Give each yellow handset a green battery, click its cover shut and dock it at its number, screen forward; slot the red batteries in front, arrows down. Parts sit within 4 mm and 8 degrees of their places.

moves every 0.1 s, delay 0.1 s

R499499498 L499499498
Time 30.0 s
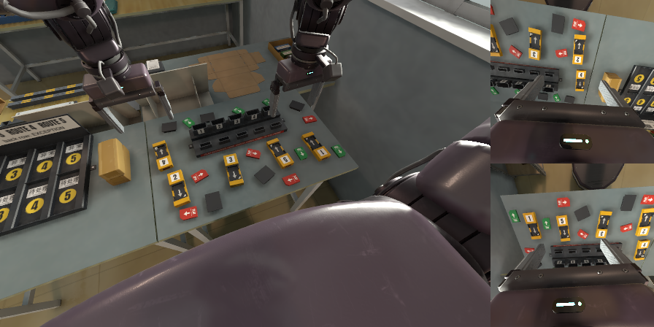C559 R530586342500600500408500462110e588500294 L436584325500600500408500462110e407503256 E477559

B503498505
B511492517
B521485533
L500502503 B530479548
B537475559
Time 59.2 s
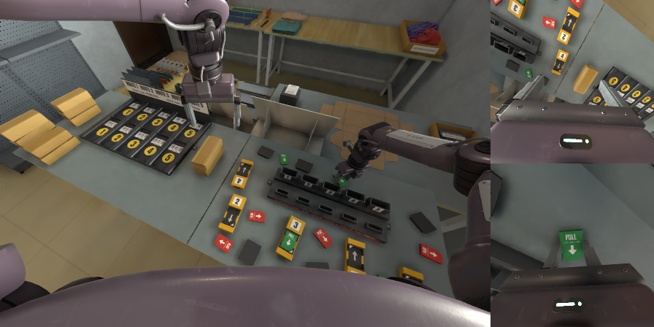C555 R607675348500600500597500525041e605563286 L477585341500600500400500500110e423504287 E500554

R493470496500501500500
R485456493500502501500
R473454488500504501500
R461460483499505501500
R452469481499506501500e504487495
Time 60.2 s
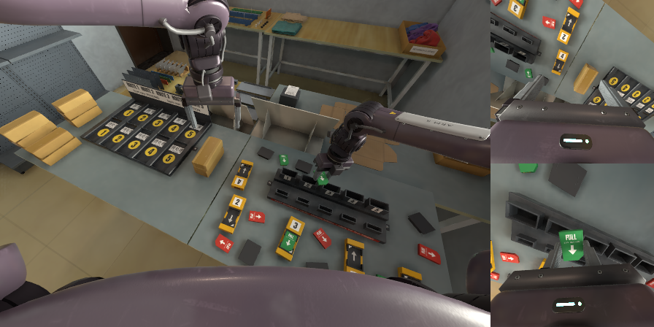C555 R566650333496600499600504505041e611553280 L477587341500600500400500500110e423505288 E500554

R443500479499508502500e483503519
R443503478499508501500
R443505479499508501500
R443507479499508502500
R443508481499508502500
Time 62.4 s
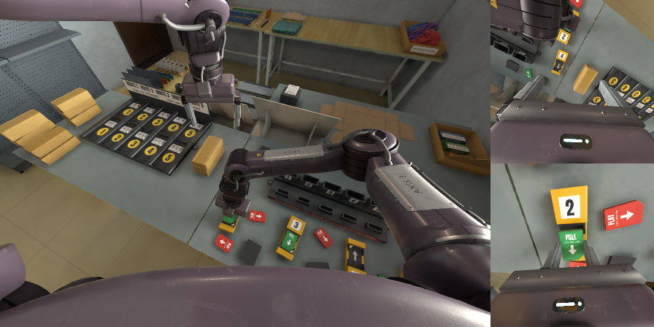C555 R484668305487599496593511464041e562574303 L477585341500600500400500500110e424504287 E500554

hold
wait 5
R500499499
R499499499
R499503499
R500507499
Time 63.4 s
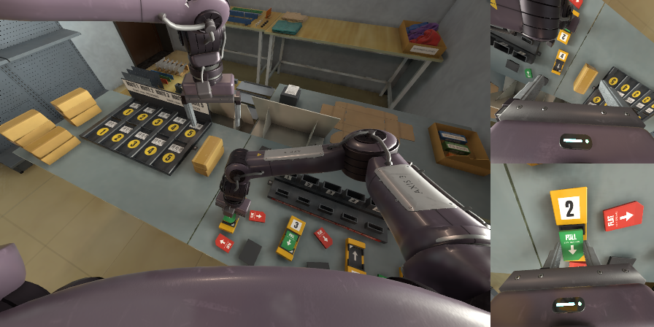C555 R484668305487599496593511464041e562574303 L477585341500600500400500500110e424504287 E500554

R500506499
R500503499
R503501500
R505500501500500499500
R504501501502500495500
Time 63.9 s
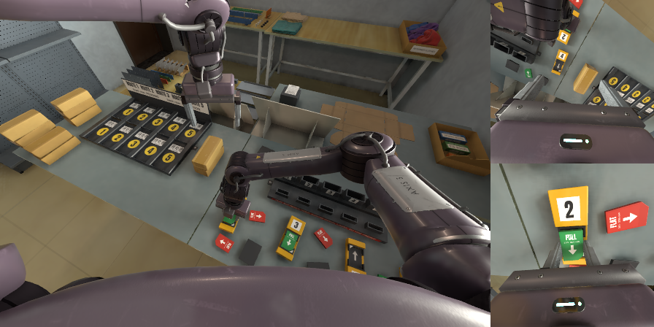C555 R484671305487599496593511464041e562575303 L477585341500600500400500500110e424504287 E500554

R502502500503500491500
R500503499503500491500
R500504499503500493500
R500504499
R500504498
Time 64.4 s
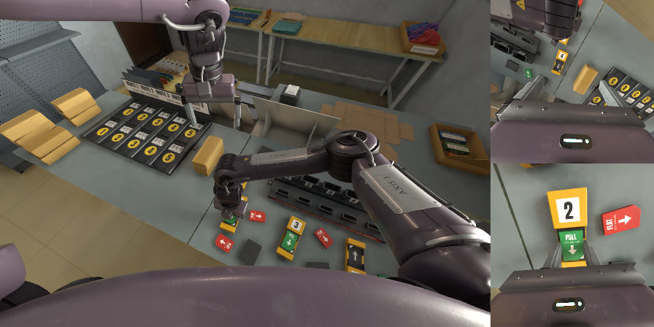C555 R485673306500600500594500465041e553575303 L477585341500600500400500500110e425504287 E500554

hold
R501501499
hold
hold
R500500499500500500511
hold
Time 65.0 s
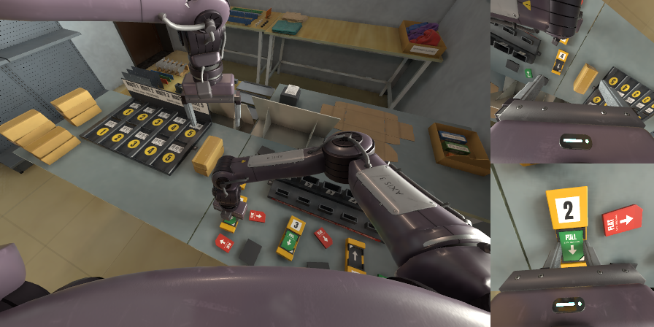C555 R485674306500600500593500464041e552575303 L477585341500600500400500500110e424505287 E500554

hold
hold
hold
hold
R501496499
R501490499
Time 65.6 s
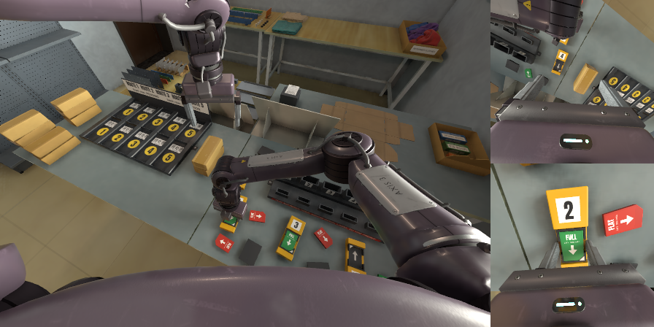C555 R485674305500600500593500464052e552575303 L477585341500600500400500500110e424505287 E500554

R504481492500501500522e505488504
R511472479500502500500e510474507
R520473464500504500500e513468507
R527484453500505500500e517482503
R528495449500506500500e518500499
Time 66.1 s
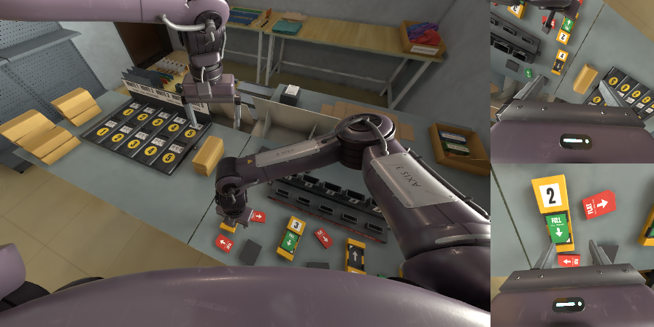C555 R493662292500600500591500459074e559565306 L477585341500600500400500500110e424505287 E500554

R526502452499506500500e514508497
R521508461499504499500
R514511473500503500500
R509510484500502500500
R504507493
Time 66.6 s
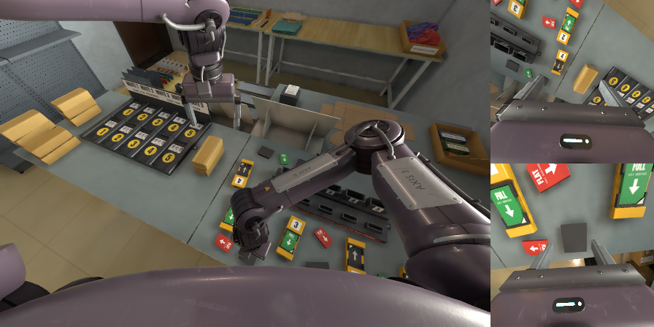C555 R502666274500600500588500452074e563570304 L477585341500600500400500500110e424505288 E500554

R501503497
hold
R500500499
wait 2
R500510500
R500519500
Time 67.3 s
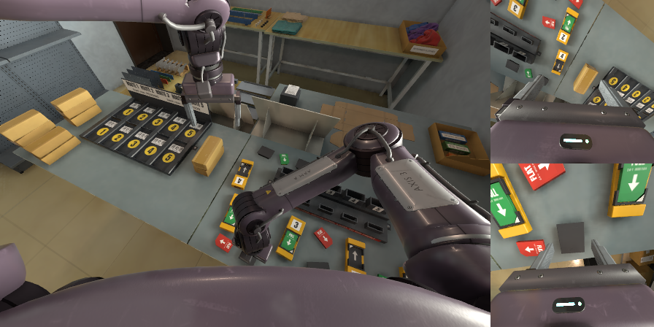C555 R503668273500600500588500453074e563571304 L477585341500600500400500500110e424505288 E500554

R501520499
R501516499500500500460
R500508500500500500460
R500502499500500500460
hold
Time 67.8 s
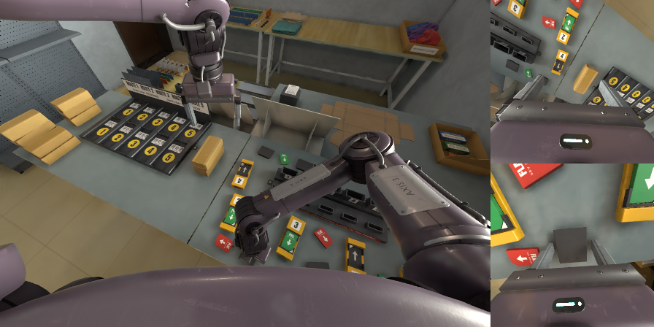C555 R503676274500600500588500453074e563575303 L477585341500600500400500500110e424505288 E500554

hold
R500499499500500500460
R500499499500500500490
R500499499500500500490
R501498499500500500490
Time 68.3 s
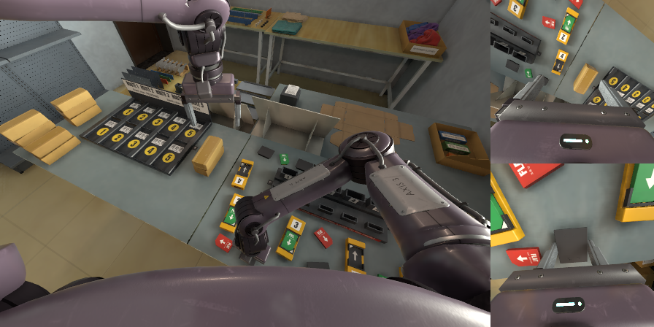C555 R503676274500600500588500452057e563575303 L477585341500600500400500500110e424505288 E500554

R501493499
R503486500
R516476503501500501500
R532468507501501503500
R548474510500501505500
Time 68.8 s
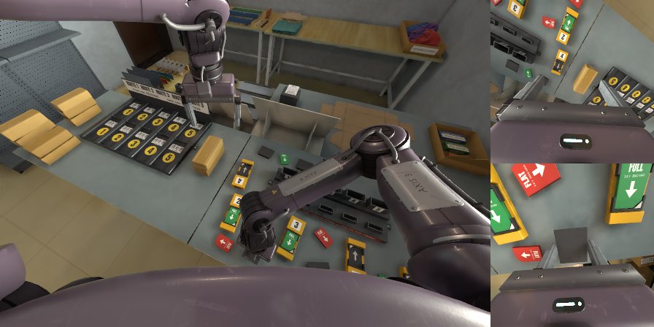C555 R510666275498600501588502452057e574568303 L477585341500600500400500500110e425505287 E500554

R557485511500501505500e581473471
R556496511500501505500e576479459
R548503510500501505500e564485454
R534509507500501503500e543495463
R520513503500501501500e522507475
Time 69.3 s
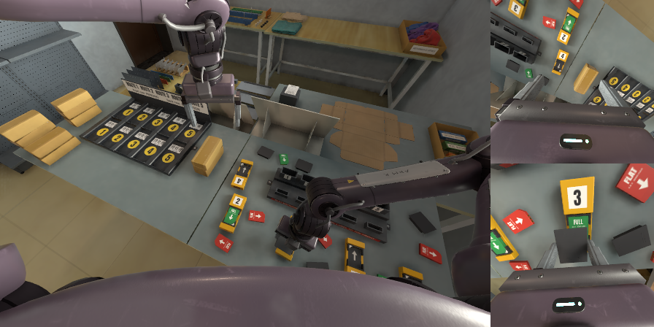C555 R535664282489599500586510450057e608559283 L477585341500600500400500500110e423505288 E500554

R508511501e511510487
R501506501e505507495
R500502500501500500500
hold
hold
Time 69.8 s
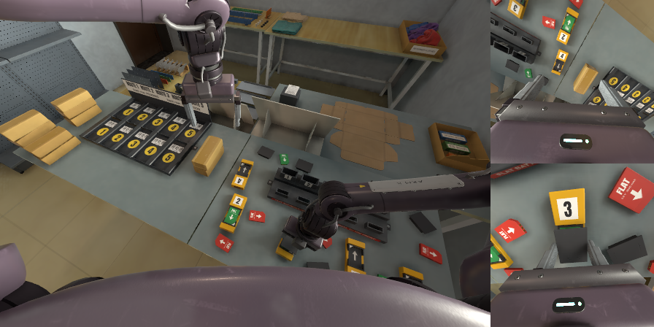C555 R539668282489599501586510450057e612562278 L477585341500600500400500500110e424505288 E500554

hold
hold
hold
R498500500
R497500500
hold
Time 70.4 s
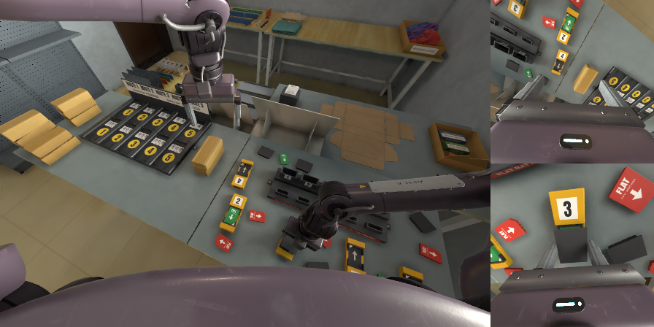C555 R538668282489599501586510450057e611562279 L477585341500600500400500500110e424505288 E500554

hold
hold
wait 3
R501504498
R501507498499500501500
R501506498
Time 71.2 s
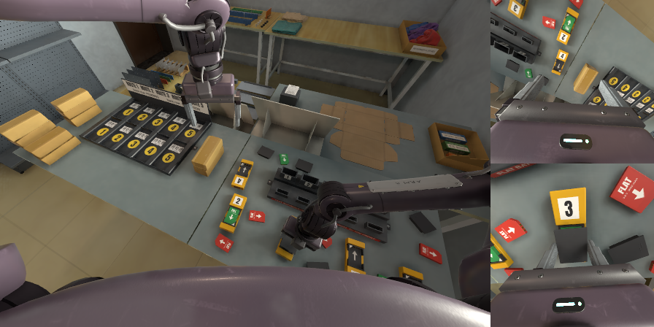C555 R538669282489599501586510450057e612563279 L477585341500600500400500500110e424505288 E500554

R499504498
R497502500
R496500501500500499500
R496501500497500495500
R497502499495500491500
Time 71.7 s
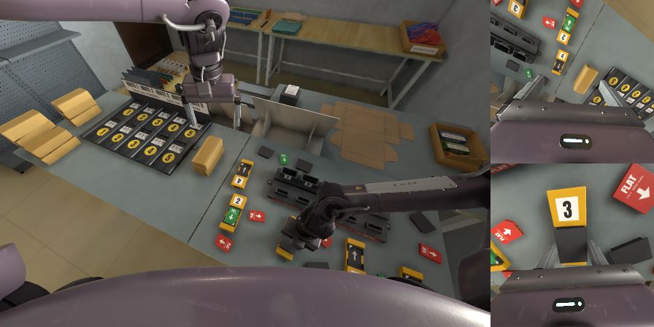C555 R538671282489599499586509450057e609564282 L477585341500600500400500500110e424505288 E500554

R499502500496500493500
R499502500498500498500
R500501501499500501500
R501500501500500500500
R501501501503500498500
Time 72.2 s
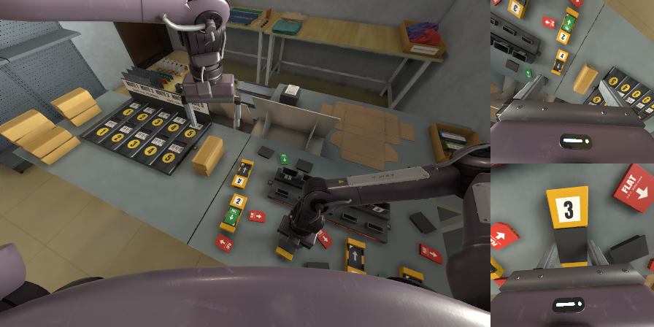C555 R538672283496600493586500450057e604565286 L477585341500600500400500500110e424505288 E500554

R500502500506500497500
R499502499505500498500
hold
R500503499
R500505499
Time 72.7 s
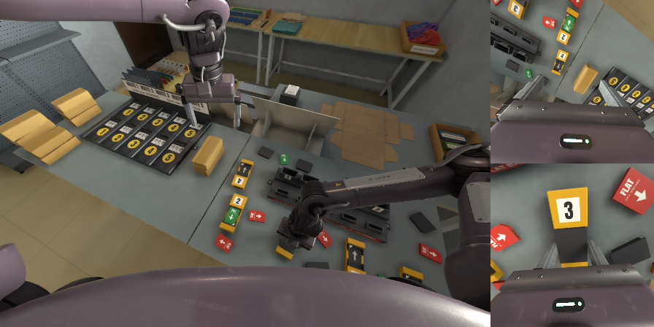C555 R538673283499600500586500450057e603566287 L477585341500600500400500500110e424505288 E500554

R500507499
R500508499
hold
hold
R499502499
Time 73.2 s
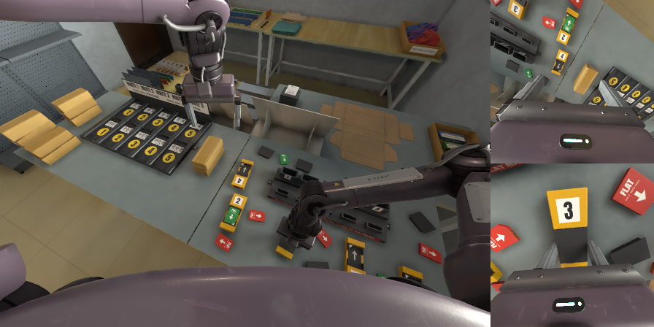C555 R538673284500600500587500450057e603567288 L477585341500600500400500500110e424505288 E500554

R499498499
R499495499
R500494498
R500495498
hold
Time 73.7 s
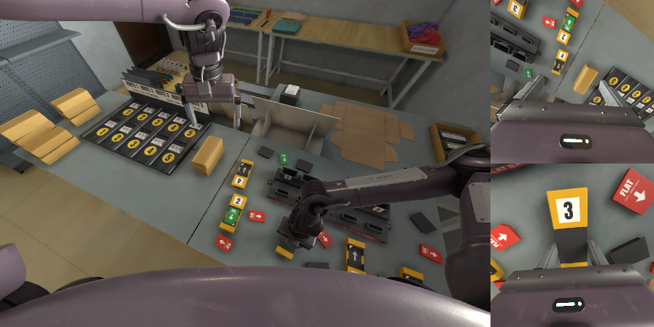C555 R538672283499600499586501450057e603566286 L477585341500600500400500500110e424504287 E500554

hold
hold
R499502500
R499504499500500499514
R500503498
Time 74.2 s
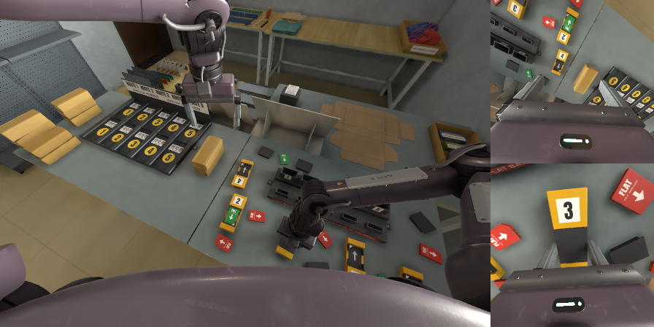C555 R538673283499600499586500450057e603566287 L477585341500600500400500500110e424505288 E500554

hold
hold
hold
hold
R499499500
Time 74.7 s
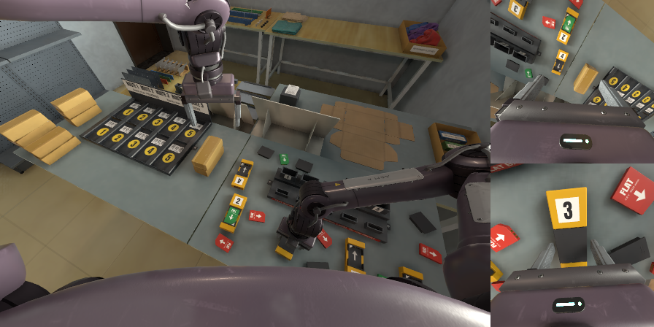C555 R538673283500600499586500450071e603567287 L477585341500600500400500500110e424505288 E500554

R499494500e500495502
R500486499500497500500e501489502
R502471499500487500500
R504460500500476500500
R506462500500468500500
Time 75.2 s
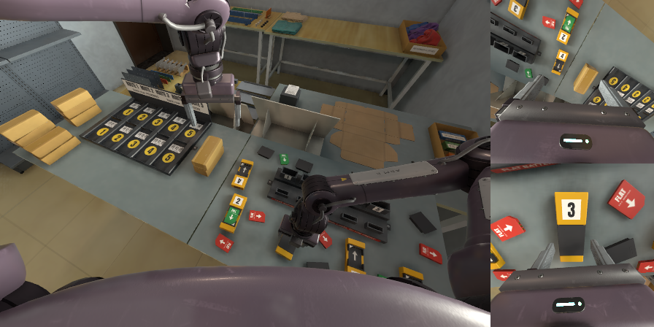C555 R539662283500600499594500467071e605559287 L477585341500600500400500500110e424505288 E500554

R506469500500466500500
R505477500500472500500
R503485500500480500500
R501492500500488500500
R500497500500494500500e500496501
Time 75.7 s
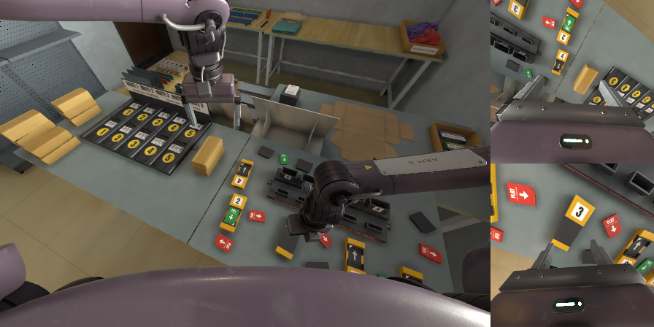C555 R541651284499600499599501513071e609551284 L477585341500600500400500500110e424505288 E500554

hold
hold
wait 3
R500500498
hold
hold
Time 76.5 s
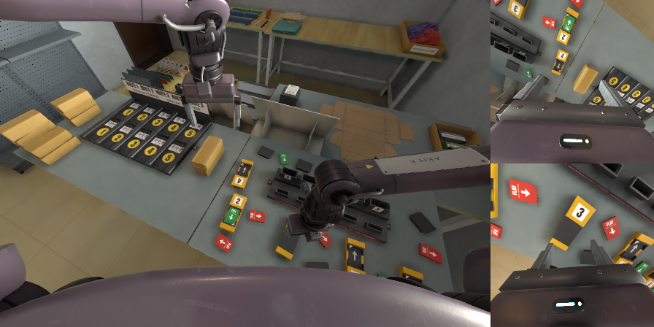C555 R542651284500600499599501514071e609551284 L477585341500600500400500500110e424505288 E500554

hold
B500499497
B501495487
B503488474
B504482460
B505478449
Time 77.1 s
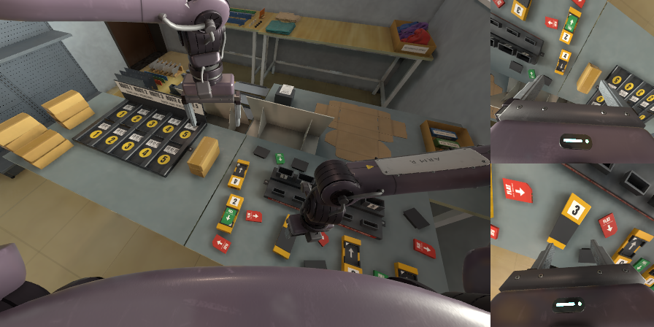C555 R543650284500600499599500514071e613551282 L478585341501600500400501500110e429505290 E500554

B505474439
B506470433
B506469429
B506469428
B506469428
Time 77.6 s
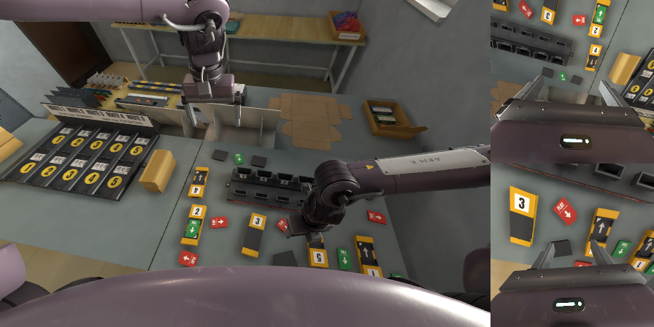C555 R542651283499600499599501514071e612551280 L477585341500600500400500500110e427505290 E500554

B505471433
B505474440
B505478449
B504483461
B502489474
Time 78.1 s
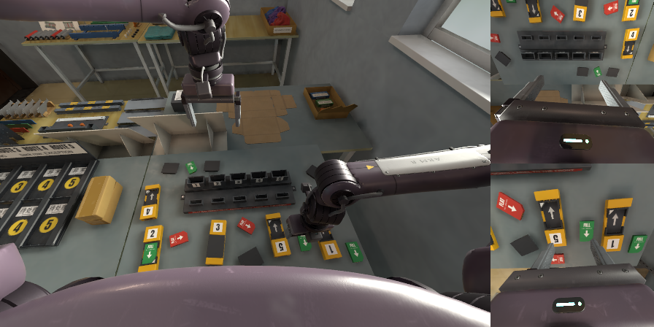C555 R541651283499600499599501514071e609551282 L477585341499600500400499500110e424505288 E500554

B501495487
hold
hold
R499499499
hold
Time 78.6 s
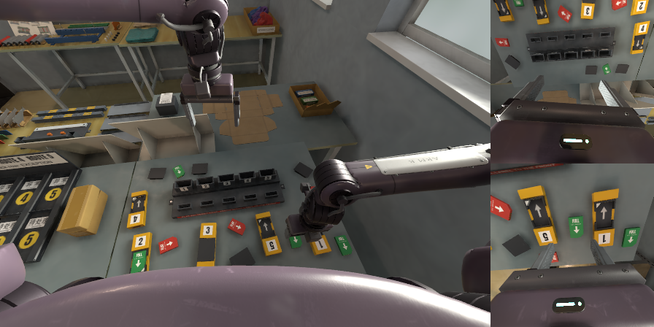C555 R541651284500600499599500514071e608551284 L477585341500600500400500500110e424505288 E500554

hold
hold
hold
hold
R499504500500500500487 L497499496500504500464
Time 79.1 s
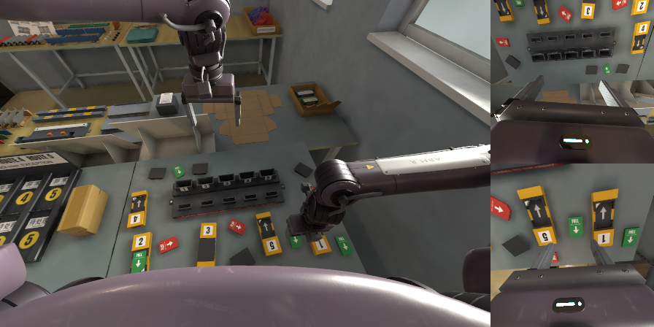C555 R542651284499600499599501514071e608551283 L477585341500600500400500500110e424505288 E500554

R501512501 L497501493500510500500
R503524503501499499500 L496508487500522500500
R503532504 L494516480500534500500
R502531503501499500500 L492521477500541500500e486500494
R501523501 L491524476500542500500e487499494
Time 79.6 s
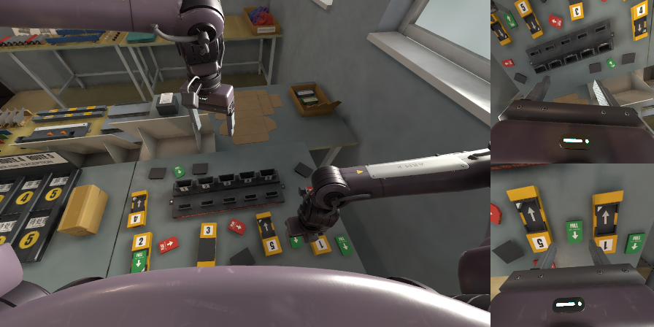C555 R543662285500600499599500515058e607558284 L475590334500600500408500539074e418504285 E500554

R500513500 L491527475500543500500e488501496
R500505499 L492528474500543499500e490503498
R500502499 L493529475500542499500e492503499
L493530476500542500500e495504500
R499499499 L492531476500543500500e492512505
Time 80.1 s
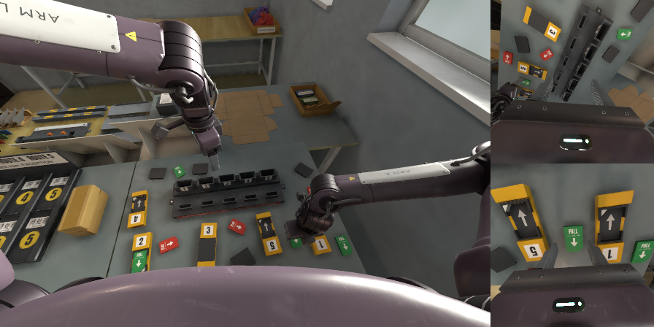C555 R543668286500600500599500516058e607560285 L472605323500600500459500591074e413505284 E500554

L492531476500542500500e489518509
L492532476500542500500e489522511
L492534476500542500500e490526512
L493536477500541500500e492525512
L493537477500541500500e494526512
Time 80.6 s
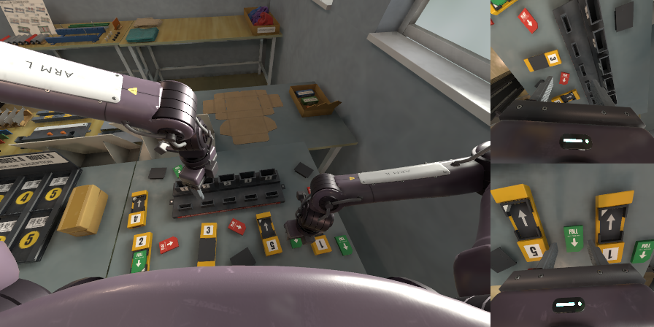C555 R543668286500600500599500516058e607560285 L468624309500600500545500589074e407517289 E500554

L493539477500540500500e493532513
L494540478501539500500e490542513
L494543479501538500500e488550511
L493546480500535500500e489553507
L494546483500529500500e495546505
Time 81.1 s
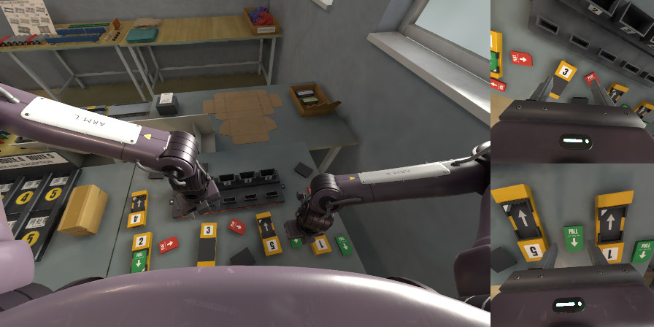C555 R543668286500600500599500516058e607560285 L464648297500600500594500535074e402541295 E500554

L496542487500523500500e498539503
L498534491501514500500e497532501
L499525495501507499500
L499514498
L500506499
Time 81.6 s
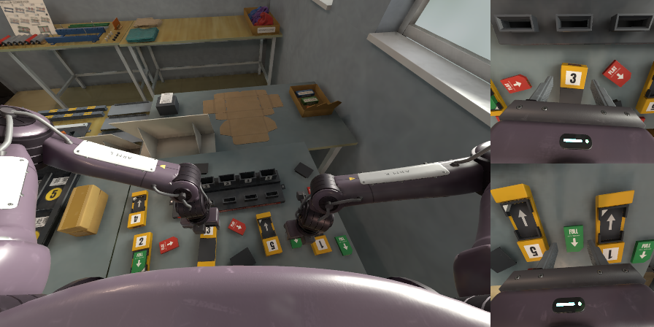C555 R543668286500600500599500516058e607560285 L463667292500600500600500504074e401555295 E500554

L500501499500500500500
hold
hold
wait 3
L500499498
hold
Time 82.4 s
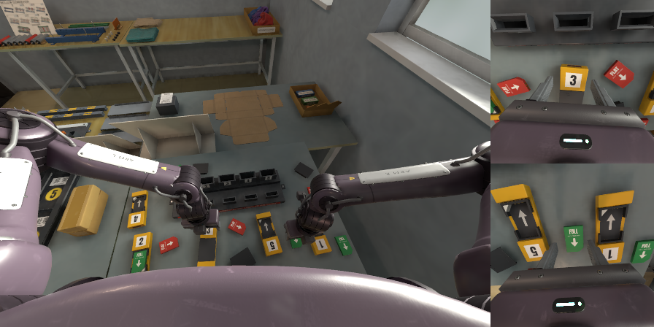C555 R543668286500600500599500516058e607560285 L463668292500600500600500504074e402556295 E500554

hold
hold
R502510499 L501510500e499512499
R503519499 L502519500e501522498
R502520500e498513499 L501520500e503520499
R501515499500500500460e500515496 L500516500500500500483
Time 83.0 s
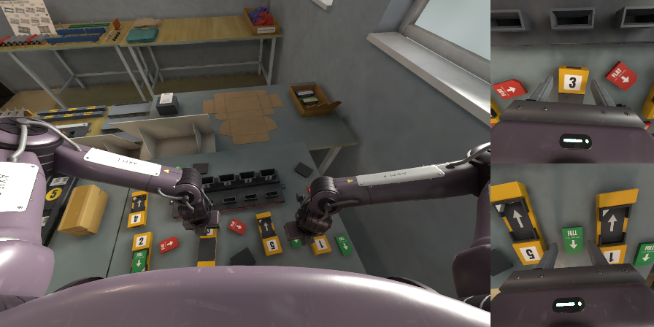C555 R544673286500600500599500516058e607563285 L463673293500600500600500504074e402562295 E500554

R500508498500500500460e501509497 L500509499
R500502499500500500460e500503499
hold
R500500499500500500460
R500500499500500500490
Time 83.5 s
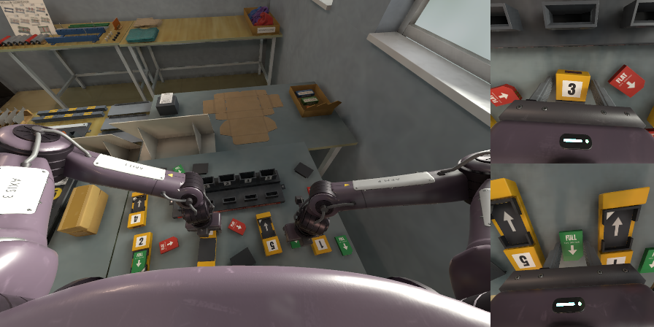C555 R544677286500600500599500516041e607566284 L463677293500600500600500504074e402564295 E500554

R500500499500500500490
R500500499500500500490
R500499499 L500498499
R500494499 L500491498498500500500
R500488499500503500500 L500482496495500500500
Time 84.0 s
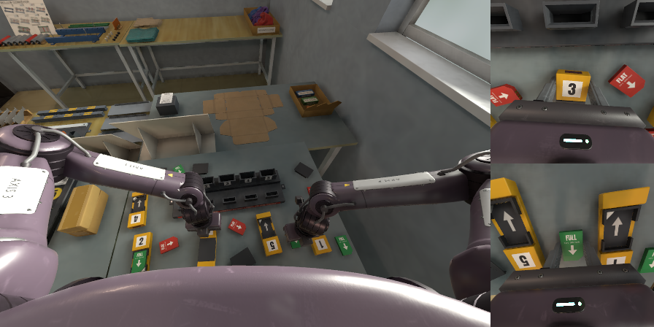C555 R544676286500600500599500516041e607566283 L463676293500600499600500504058e402563295 E500554

R503483501501517499500 L500472492492500500500
R506482503502532499500 L500466487490500500500
R508485504502540499500 L501464481488500500500
R509490504502543499500 L501465476488500500500
R509493505502545500500e505498493 L501468473488500499500
